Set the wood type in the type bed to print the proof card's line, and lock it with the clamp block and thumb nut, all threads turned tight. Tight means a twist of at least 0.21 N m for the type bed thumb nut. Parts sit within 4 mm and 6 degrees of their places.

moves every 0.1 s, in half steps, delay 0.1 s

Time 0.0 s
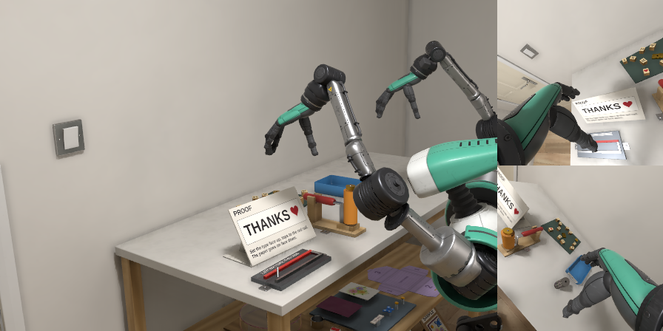C515 R614584713500600500407500537096t515488623i521606624m504606625r487607622l472604602e692600712 L524591630500600500593500463096t515512623i521394624m504394625r487393622l472396602e569602565

hold
R502494499 L502494499
R506486498e506488500 L506484498e498494505
R507472497501500502500e511472500 L507470497501500502500e496486508
R509460496e518458497 L507456497e500472506
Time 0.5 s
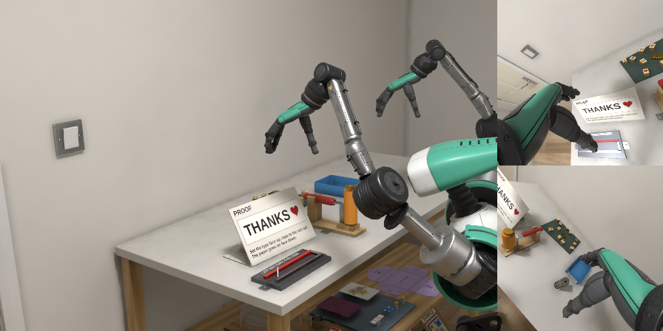C515 R614583713500600500407500537096t515488623i521606624m504606625r487607622l472604602e692599712 L525589630500600500593500463096t515512623i521394624m504394625r487393622l472396602e569601566

R507452497501500502500e518446496 L507450497501500502500e505462509
R503446497e516438492 L504442499e511454513
R502442499e512434491 L502440499e516450515
R502448499e512440493 L500448500e515452511
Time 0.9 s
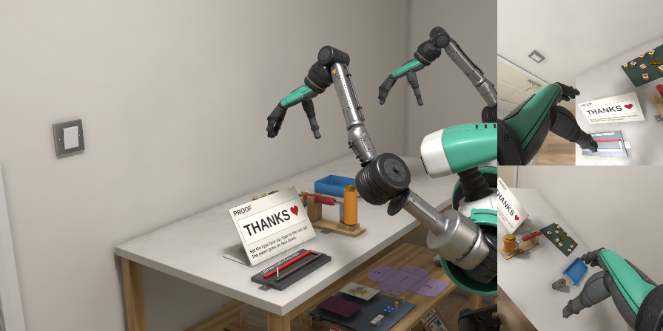C515 R615572712498600501407498537096t515488623i521606624m504606625r487607622l472604602e695588711 L526578630499600501593501463096t515512623i521394624m504394625r487393622l472396602e571594568

R500452500e515444494 L500454500e512454504
R500456500e516444496 L500456500e511456502
R500454500e516442496 L500454500e514454503
R500454500e516442496 L500454500e514452503
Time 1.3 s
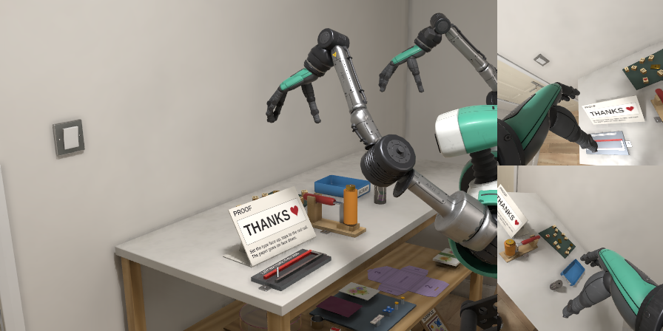C515 R616562712499600501407499537096t515488623i521606624m504606625r487607622l472604602e698576709 L526568630499600501593501463096t515512623i521394624m504394625r487393622l472396602e574584570

R500454500e515442494 L500452500e516452503
R500454500e513442495 L500452500e517452504
R498452501e511444496 L498454501e515452507
R498452501e511442494 L498454501e517452506
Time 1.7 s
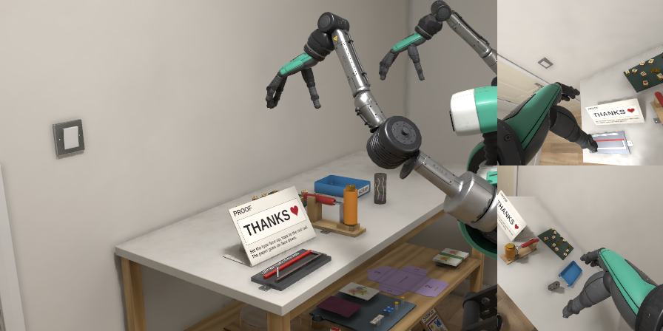C515 R616554712499600501407498537096t515488623i521606624m504606625r487607622l472604602e700564708 L526560629499600500593501463096t515512623i521394624m504394625r487393622l472396602e577574571

R498454501e511444494 L498456501e517452506
R498456501e509446495 L498456501e515454507
R498458501e509446496 L498458501e515454507
R498458501e509446495 L498458501e516454509
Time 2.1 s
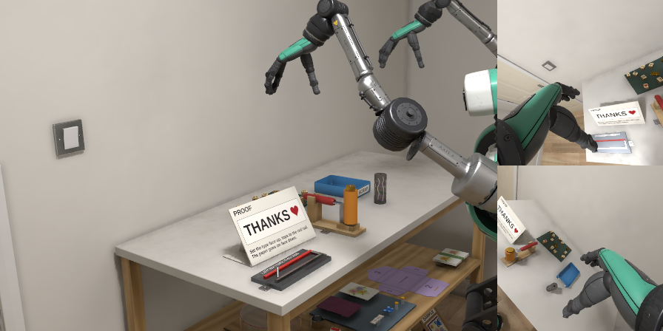C515 R615544713499600500407499537096t515488623i521606624m504606625r487607622l472604602e702553707 L526550630499600500593501463096t515512623i521394624m504394625r487393622l472396602e581564572

R498458501e507448495 L498458501500500500500e519454510
R498458501500500500500e505450496 L496460501e519454510
R498460501e506450498 L496462501e516456509
R496460501e506450498 L496464501500500500500e517456511
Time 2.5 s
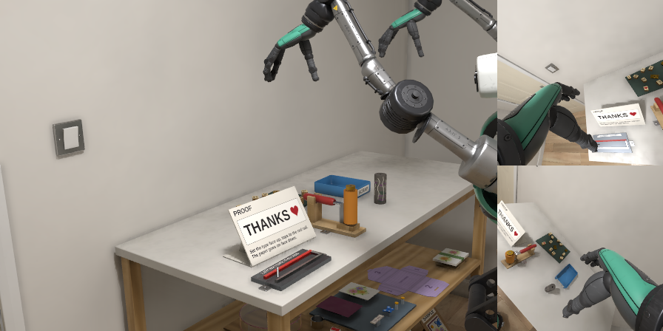C515 R615536713499600500407499537096t515488623i521606624m504606625r487607622l472604602e703542706 L525542630500600500593500463096t515512623i521394624m504394625r487393622l472396602e584555574

R496464501500500500500e506452498 L496466501e514460510
R496474501e507458502 L496474501e507470506
R496486501e504474505 L496486501500500500500e502484506
R496494501500500500500e500490504 Le500496506
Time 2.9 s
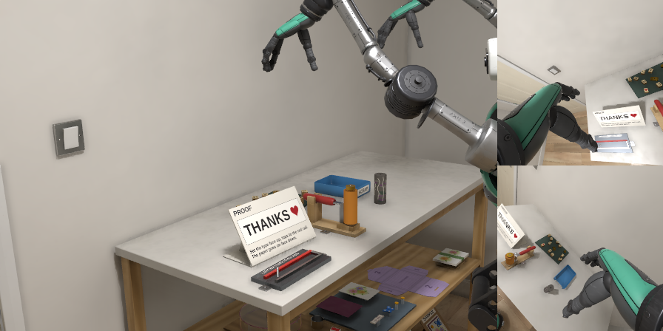C515 R614529713499600500407499537096t515488623i521606624m504606625r487607622l472604602e704533706 L525536630500600500593500463096t515512623i521394624m504394625r487393622l472396602e587547576

L498504501
hold
R502496499500500500500
hold
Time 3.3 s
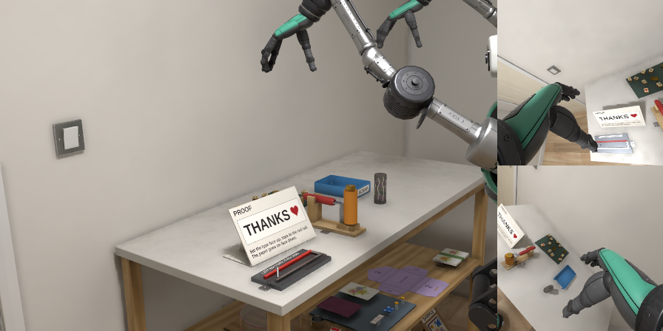C515 R613530713499600500407499537096t515488623i521606624m504606625r487607622l472604602e704532706 L524537630500600500593500463096t515512623i521394624m504394625r487393622l472396602e586547577

hold
Rm500497500 L502496499
Ri498500500m500480498r500487501l500497502
Ri496500500m501453483r500460494l502476507
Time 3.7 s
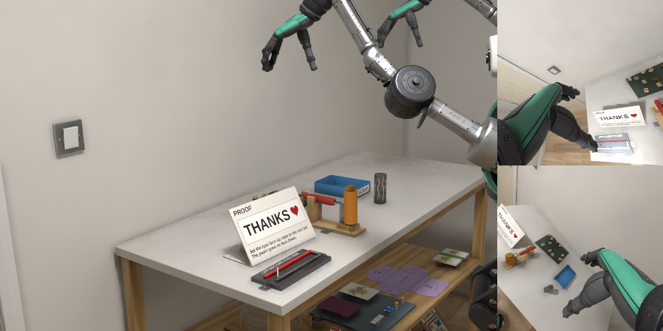C515 R614529713500600500407499537096t515488623i521606624m504604625r487606622l472604602e704532706 L524536630500600500593500463096t515512623i521394624m504394625r487393622l472396602e587547577

Ri495500500m502444459r502439468l506444494
Rm502461454r503450451l507439465
Ri498500500m501485468r502476453l504463454
Rr501496474l501491465
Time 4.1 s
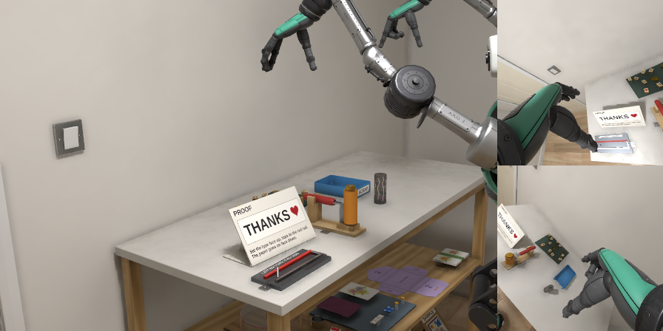C515 R614529713500600500407499537072t515488623i516604624m506544582r490541583l478540584e704532706 L524536630500600500593500463096t515512623i521394624m504394625r487393622l472396602e587547577

Rm500500496r500500491l500500488
Rl501500498
Rr500500499l501500498 B502503503
B508510511
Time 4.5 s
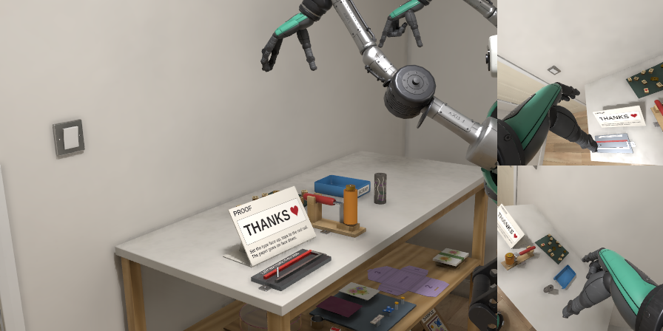C515 R614529713500600500407499537072t515488623i515605624m506544575r490540567l478538563e704532706 L524536630500600500593500463096t515512623i521394624m504394625r487393622l472396602e587547577

B516520521
B523529531
Rl500501499 B528538539
B533544546
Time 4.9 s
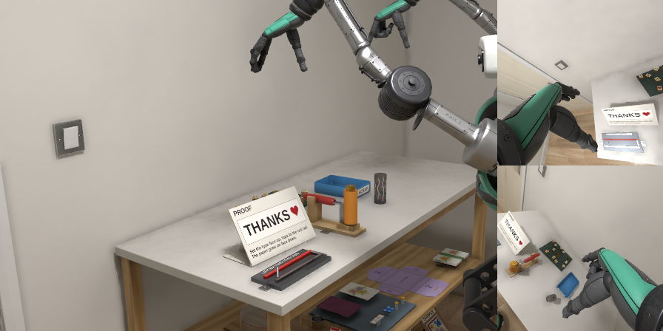C515 R598529704499600500405499531072t515488623i515605624m506544574r490540566l479538560e692532703 L514536616500600500595500469096t515512623i521394624m504394625r487393622l472396602e581547568

B536549550
B537551553
B537551553
B536548551
